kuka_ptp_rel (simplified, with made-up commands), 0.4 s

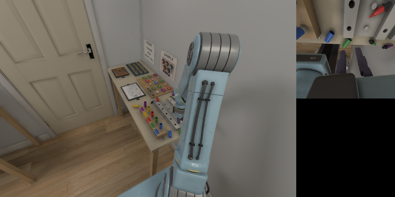R joints 40 23 4 131 -20 35 -51, 345 -223 75, -8 -2 -100, 28 -96 0, 23. Torso joints 492. Camera 15 147 664, 67 -34 -66, -45 -89 0

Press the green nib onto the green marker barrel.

PTP_REL {A1 14.67, A2 5.08, A3 7.03, A4 -2.41, A5 -7.60, A6 -4.64, A7 -23.57}
GRIP(19.1)
